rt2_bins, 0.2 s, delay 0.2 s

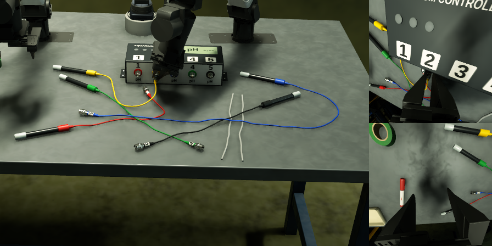R 399 -297 965, -3 -2 -100, -2 100 -1, 75. L 361 36 891, -1 -32 -95, 3 95 -32, 13. Camera 1724 -7 1629, -84 7 -54, 6 100 4

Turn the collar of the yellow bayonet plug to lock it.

0 128 128 128 128 128 128 0 128 128 128 127 128 128 157
